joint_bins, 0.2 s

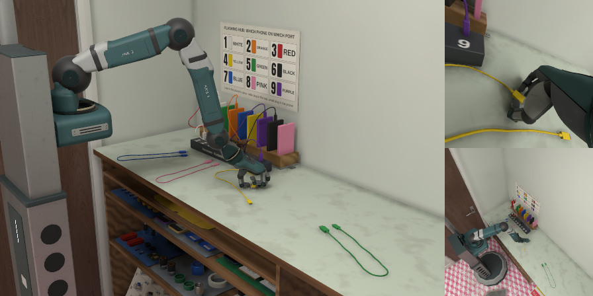R joints 26 65 102 -27 16, 581 -226 -2, 14 12 -98, 78 -62 3, 14, tips 17 27 106, 17 67 108, 6 44 73. Torso joints 741. Base. Camera -549 -1573 732, 56 76 -32, 80 -60 -1

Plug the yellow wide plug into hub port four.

127 128 126 132 116 37 128 128 128 128 128 128 128 128 128 128 128 128 128
